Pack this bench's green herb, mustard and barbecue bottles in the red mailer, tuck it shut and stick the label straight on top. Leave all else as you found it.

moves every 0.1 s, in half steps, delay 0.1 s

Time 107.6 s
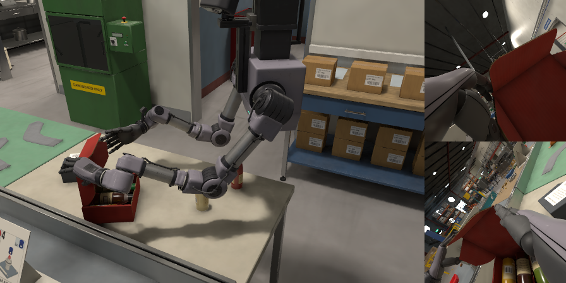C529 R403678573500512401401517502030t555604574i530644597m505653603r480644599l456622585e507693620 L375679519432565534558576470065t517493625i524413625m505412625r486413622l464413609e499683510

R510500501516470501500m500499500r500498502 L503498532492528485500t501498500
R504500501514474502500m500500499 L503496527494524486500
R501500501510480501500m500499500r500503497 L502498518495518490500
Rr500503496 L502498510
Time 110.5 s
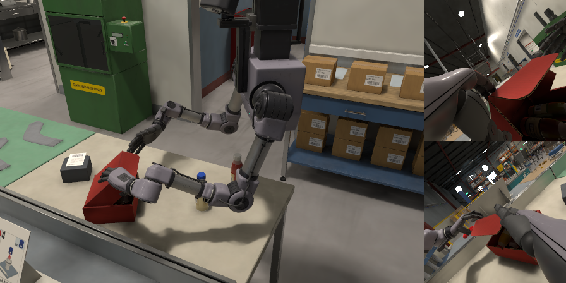C529 R435688587540527412409501459029t555604574i530643598m505654602r480645597l456622585e518692651 L408694523448574542558567453065t515493624i524414625m505412625r486413622l464413609e522694504

R526474513497468519500i500501499
R527474511497468519500 L503502497
R526478507498470517500 L503502497i500503500
R520484481499478513500 L503502497
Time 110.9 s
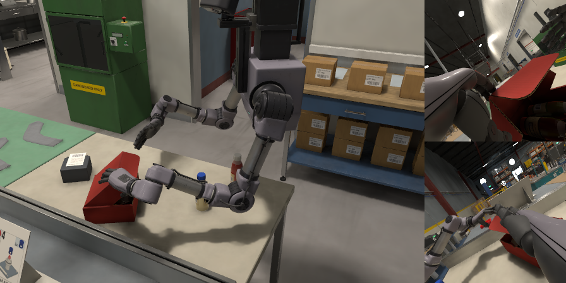C529 R442682590555533423422487439030t555604574i530644596m505654602r480645597l456622585e512689656 L408694522448574542558567453066t515494624i524414625m505412625r486413622l464413609e523694504

R516492452499486507500
R511498429
R507504420 L501502499
R505508423501500501500 L504504498
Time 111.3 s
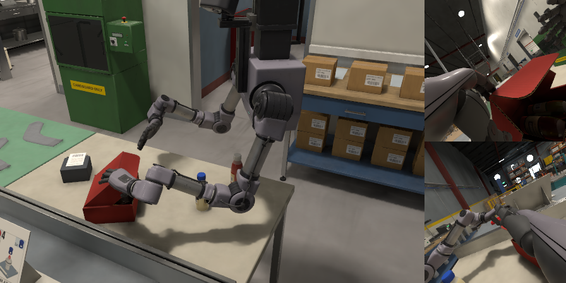C529 R445680581561536430431482430030t555604574i530644597m505654602r480645597l456622585e509691646 L408695522448575542558567453066t515494624i524413625m505412625r486413622l464413609e523694503

R502514432 L506506500
R499524450 L507508501
R496532469 L508508500
R491538483 L507508501
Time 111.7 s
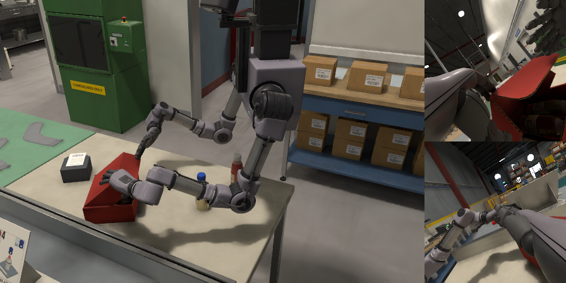C529 R445684567562536430431482430030t555604574i530644597m505654602r480645597l456622585e510694627 L409696522448575542558567453066t515494624i524413625m505412625r486413622l464413609e524694503

R488538492500500503500 L504506501
R487536496500500506500l501498502 L503504500
R486534498503500508500 L504504501
R487532496505502513500 L506504500
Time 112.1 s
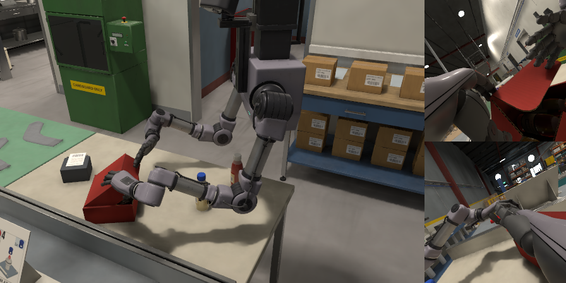C529 R443692564561538430432480430030t555604574i530644597m505654602r480645597l456622586e509694624 L410697522448574542558567453066t515494624i524414625m505412625r486413622l464413609e525694503

R489532498505502515500l500501498 L503504500i500501500
R489532498506500517500l499502497 L504506498
R487530499506500517500l499503496 L504506501i500500501
R486526498506500517500l500502497 L503504500
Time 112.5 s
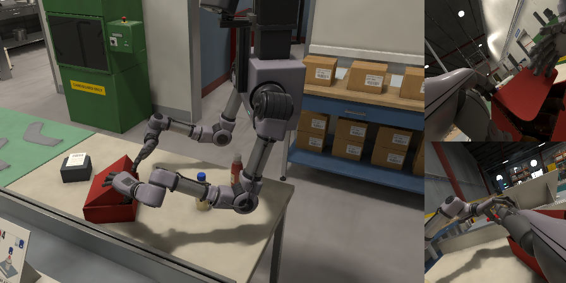C529 R440699564556546431434475429030t555604574i530644597m505654602r480645597l456620587e508694622 L411698522448575542558567453066t515494624i524414625m505412625r486413622l464413609e526695503

R484524499506500517500 L503504500i500501500
R486518498505500513500l500501499 Li500501500
R490512499505500510500l500502498 L501502501i500501500
R494506500l499502498
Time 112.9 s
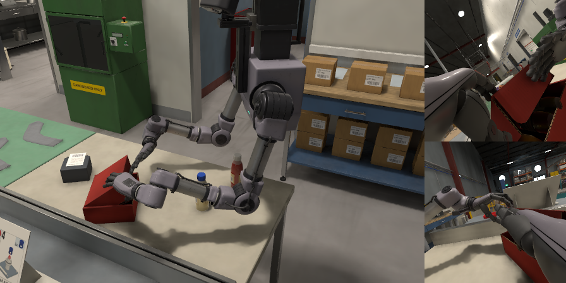C529 R437704564550555434437471428030t555604574i530644597m505654602r480645597l456621586e507693620 L412699522448574542558567453066t515494624i524413626m505412625r486413622l464413609e527695503

Rl500502499 Li500501500
Rl500502499 L499500501
Rl500502498
R497500500 L501502501
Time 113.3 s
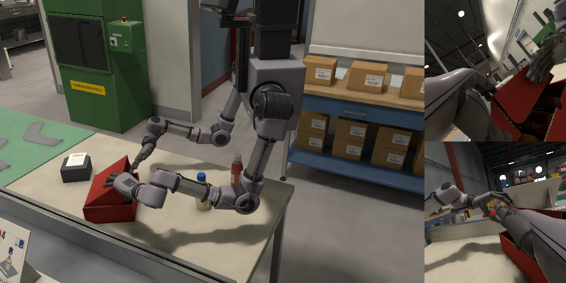C529 R437705564549558435438470427030t555604574i530644597m505654602r480645597l456622586e507693620 L412699522448574542558567453066t515494624i524413626m505412625r486413622l464413609e527695503

R499506501500498500500l500501498 L507506501500498500500i500501499
R499514504l499503496 L511512502500496500500
R503522506501496501500 L519520503500496500500
R506526505 L521528503
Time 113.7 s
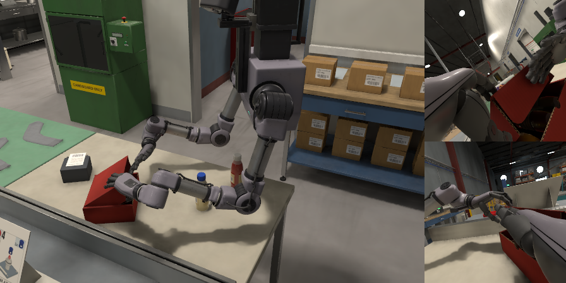C529 R436707564549558435439470427030t555604574i530644597m505654602r480645597l456621586e506693620 L413700522447574541559567454067t515494624i524412625m505412625r486413622l464413609e529696504

R509524502 L519530503
R509518502 L517532502500500500500i500504501
R511512502499500501500 L514530502i500505501
R513506504 L513528504
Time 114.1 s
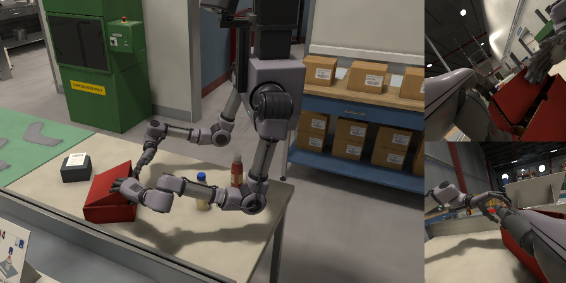C529 R438712565550558436440470426030t555604574i530644597m505654602r480645597l456623585e508693620 L417706522447574541559567456068t515494624i524410625m505412625r486413622l464413609e534697504

R516492509 L511526502i499506500
R519478517l500501498 L507522501
R524470524 L507520501i499506500
R524468527 L507518501
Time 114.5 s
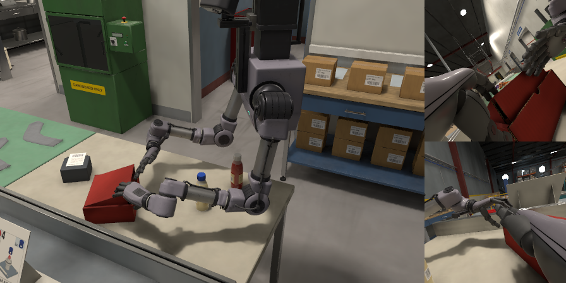C529 R442711566550558436440470426030t555604574i530644597m505654602r480645597l456622585e511695622 L419710522446574541559567456067t515494624i524411625m505412625r486413622l464413609e536697504

R523470531l500499501 L506520500i499506500
R517472535l500499502 L506522500
R512474538 L506524500
R509474538 L506526500
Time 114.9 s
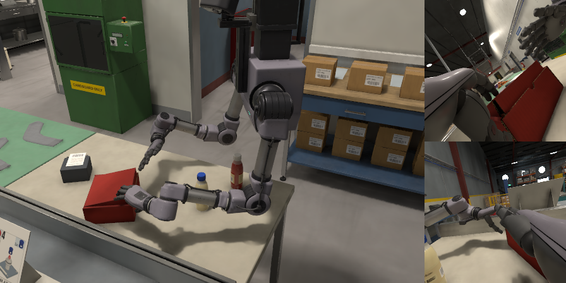C529 R446704573549559436440469426030t555604574i530644597m505654602r480645597l456623584e515696630 L420714523447574541559567455066t515494624i524413625m505412625r486413622l464413609e538697504

R507476536l500499501 L506526500i500505501
R507480531 L504524498
R507488519 L504522498
R503494508 L503520500
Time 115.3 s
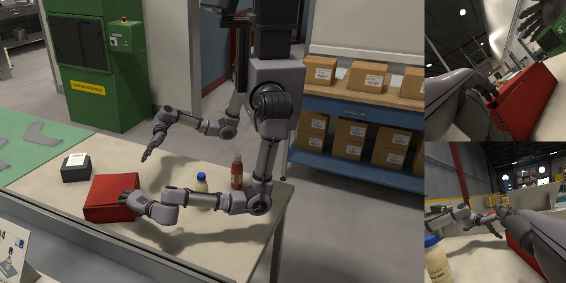C529 R448699581549559436440469426030t555604574i530644597m505654602r480645597l456622585e516695640 L420720522447574541559567455066t515494624i524414626m505412625r486413622l464413609e539697503

L501518499i500503500
L500514500
L500510500
L500510500m500501500
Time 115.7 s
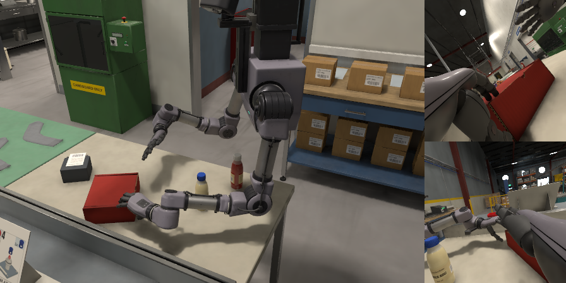C529 R448698582550558436440469426030t555604574i530644597m505654602r480645597l456622585e517694642 L421723522446574541559568455066t515494624i524413626m505412625r486412621l464413609e539697503

hold
hold
Rt503498501i500498502 Li500504499r500502501
Rt519481512i499490511m500493507r501491508l500499502 Lm500502500
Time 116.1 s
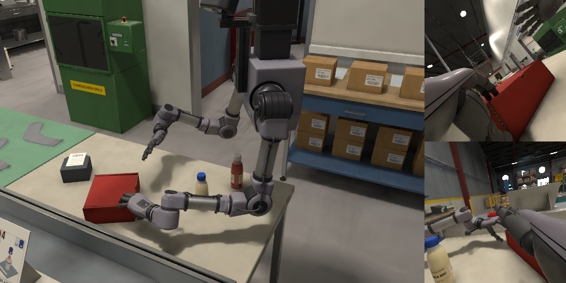C529 R448698582550558436440469426030t555604574i530643597m505654602r480645597l456622585e517694642 L421723522446573541558568456067t515494624i524413626m505411625r485411621l464413609e539697503

R501500501t522453530i498480519m500482515r505455523l504482514 Lm500503501r500503501
Rt501424544i497472521m500465520r508411506l513438514 Lr500503500
Rt457409540i497473517m500464516r508409467l517419483
Rt445427523m500474509r504441451l512439462 Lr500503500
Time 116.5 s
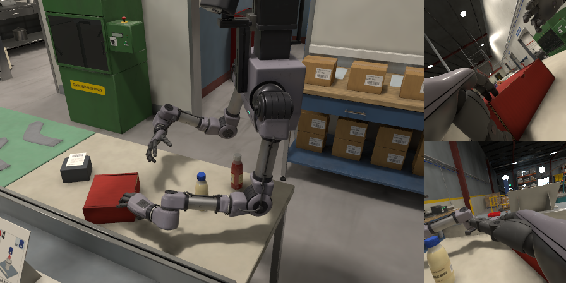C529 R449698582550558436440469426061t573548610i527620617m505628620r486577617l465581604e517694642 L421723522446573541558568455067t515494624i524413625m505412625r485411622l464413609e539697503

Rt453457506i499490505m500485503l505475461 Li500503501r500503500
Rt477480497 Lm500503500
Rt489492498m500497500r500499494l500499494 Lm500504500r500504500
R498500509500498503500t495503500i499492502m500496500r500500495 L500502500
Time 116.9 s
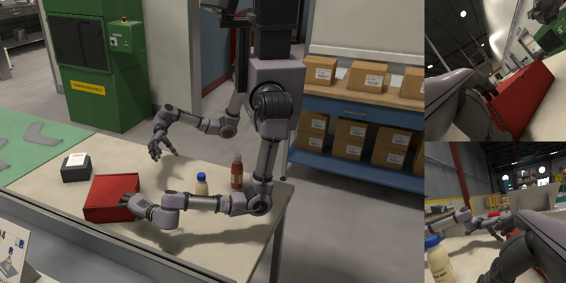C529 R449698582550558436440469426096t518490624i526606624m505606625r489540571l473538561e517694642 L421723522446573541558568456067t515494624i524413625m505412625r486412621l464413609e539697503

R495498523499494507500t498509501i499489501m500493500 L501490499
R490494547499490516500t500512501i499489501m500490500l500500499 L503462494498504496500
R483488576497484524500t500511501i499490500m500489500 L506428487498512493500i500499500m500500499r500501500
R472484599496482529500t500507500i499491500m500489500 L505402477498520490500m500498500r500498500
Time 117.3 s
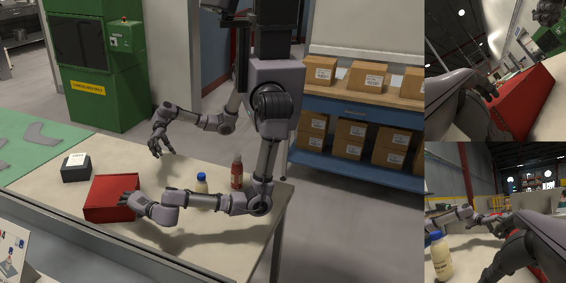C529 R447698589548562438447464423084t515498624i525594626m505598625r489540566l473537560e515692647 L421717521448575542559566454063t515494624i524416626m505415625r486415622l464413609e539697502

R469482612494484527500i499490500m500489500 L506390470499528489500i500497500
R470482613491490525500t500501498i499490500m500489500 L505386464498532487500m500498500r500498500
R472482618488496519500t500504499i499491500m500489500 L505384462497532489500m500499500
R472484618488502516500t500508500i500496500m500495500 L505384462495528490500r500499500
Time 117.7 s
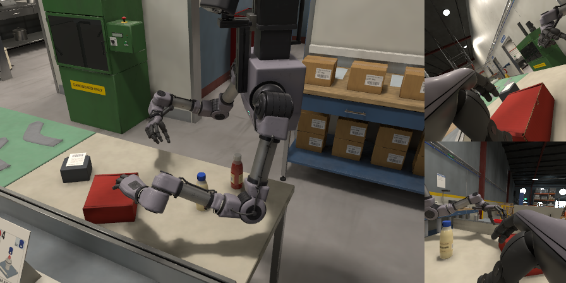C529 R441694613541568439463451421064t515504624i524582626m505584625r489540566l473537560e508681668 L423694515464580549553560441066t515494624i524413626m505413625r486413622l464413609e531692488

R473486619485506516500t500510500i500497500m500495500 L505384462493526493500
R475488617484512518500t500504500i500497499 L505386462490522493500
R476488616485518519500t500513499i499491499m500491498r500501498l500500498 L505386464488518495500
R476488619486522525500t500501500i500499500m500499500r500501500l500501500 L505388464488514492500
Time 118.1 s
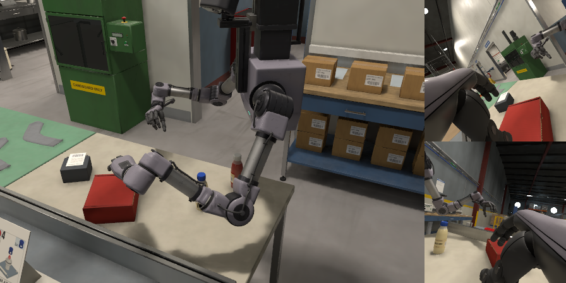C529 R435690639527566430466438429050t515513624i523577625m505578625r489540566l473537559e507669682 L425670507477584548545553428066t515494624i524413626m505413625r486413622l464413609e518681472

R476488616487524529500m500500501l500500501 L505396464491510489500
R475486617489528533500t500498500i500504500m500503501r500499501l500500501 L506412470494506489500
R475486615492532533500i500502500 L503442481495504490500
R479488613493534534500 L504470490
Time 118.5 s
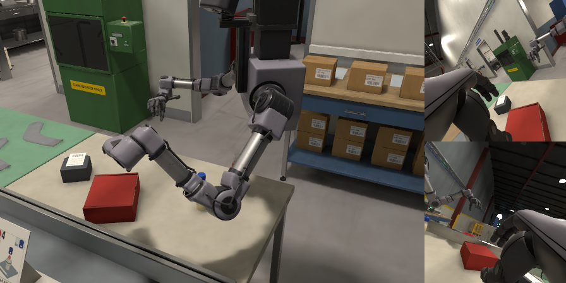C529 R429687664497562422469425442047t515515624i523576625m505577626r489540566l473538560e508658691 L426649500485589544543545422066t515494624i524413626m505413625r486413622l464413609e507668463

R481488604496534534500 L500490497
R486492587497530527500
R490494559500520518500 L500500500
R493498529499512510500
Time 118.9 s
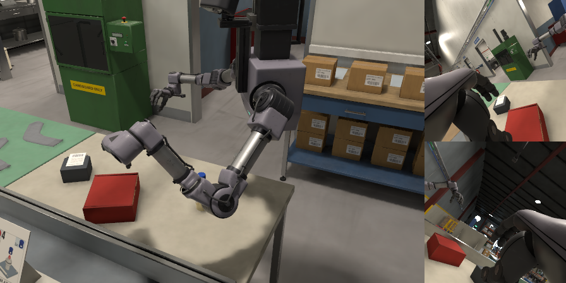C529 R424684686466556424474417451046t515516624i523577625m505577625r489540566l473538559e507652695 L426647499487589543543544422066t515494624i524413626m505413625r486413622l464413609e504665462

R498502509 L500500500
R500502500
hold
R500500500
B501498503
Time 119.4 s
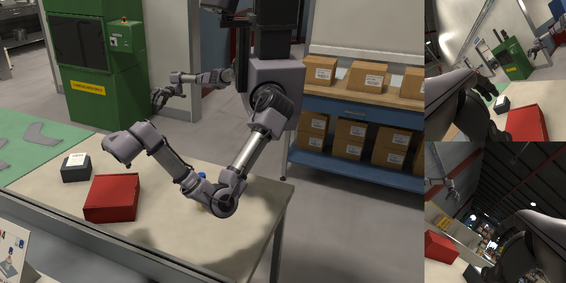C529 R424684688461554425475416452046t515516624i523577625m505577625r489540566l473538559e507651696 L426647499487589543543544422066t515494624i524413626m505413625r486413622l464413609e504665462

B503492512
B507483525
B511473538
B514465549
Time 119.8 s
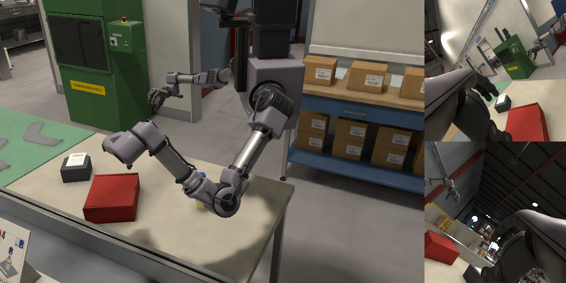C529 R418684686464554424476416451046t515516624i523577625m505577625r489540566l473538559e500651697 L428647497485589543546544423066t515494624i524413626m505413625r486413622l464413609e506665464

B518458560
B520454567
B522451572
B524448576
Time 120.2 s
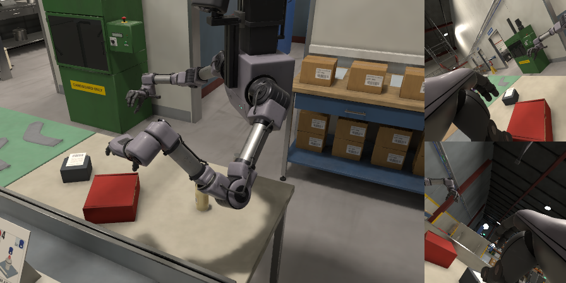C529 R394684679476554420484416448046t515516624i523577625m505577625r489540566l473538559e470651702 L431647494479589540557545431066t515494624i524413626m505413625r486413622l464413609e515665473

B524448577
B522450573
B521454567
B519457562
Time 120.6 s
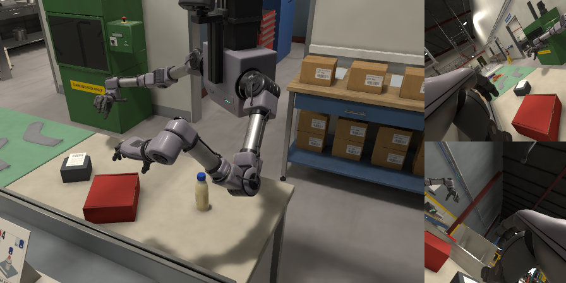C529 R356684659497554416497416446046t515516624i523577625m505577625r489540566l473538559e429651700 L439647488470589534572545447066t515494624i524413626m505413625r486413622l464413609e525665488

B516463555
B512471543
B509479530
B505487518
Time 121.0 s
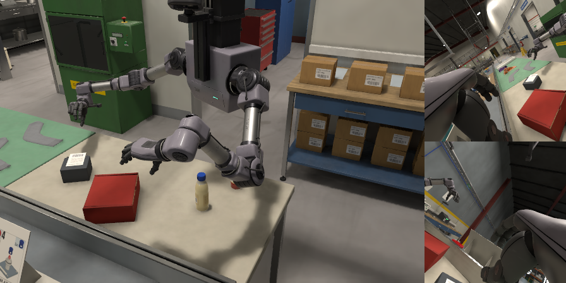C529 R335684640511554417506416446046t515516624i523577625m505577625r489540566l473538559e399651693 L444647486464589528580545460066t515494624i524413626m505413625r486413622l464413609e530665499

hold
hold
hold
hold
